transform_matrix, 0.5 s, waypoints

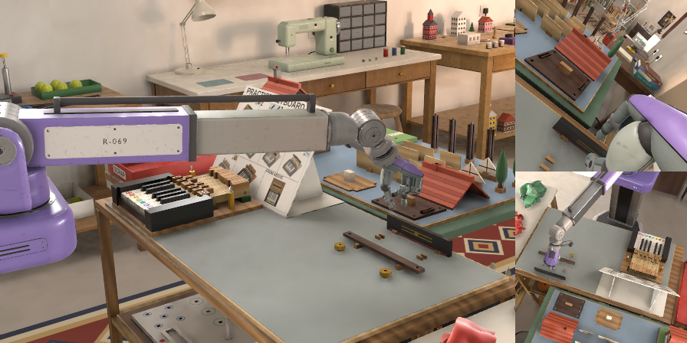R 883 -111 107, -1 0 -100, 100 9 -1, 8, tips 15 28 122, 15 66 123, 6 36 87, -8 31 79, -18 32 70. Base. Camera -86 -1384 714, 41 86 -31, 90 -44 -4
matrix: -0.094 0.996 -0.007 0.883 0.996 0.094 -0.002 -0.111 -0.001 -0.007 -1.000 0.107; gripper: 0.008; thumb: 0.015 0.028 0.122; index: 0.015 0.066 0.123; middle: 0.006 0.036 0.087; ring: -0.008 0.031 0.079; little: -0.018 0.032 0.070
base: 0.000 0.000 0.000

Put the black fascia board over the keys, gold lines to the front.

matrix: -0.094 0.996 0.001 0.916 0.996 0.094 0.000 -0.146 0.000 0.001 -1.000 0.086; thumb: 0.015 0.028 0.121; index: 0.015 0.067 0.123; ring: -0.008 0.031 0.078; little: -0.018 0.033 0.070
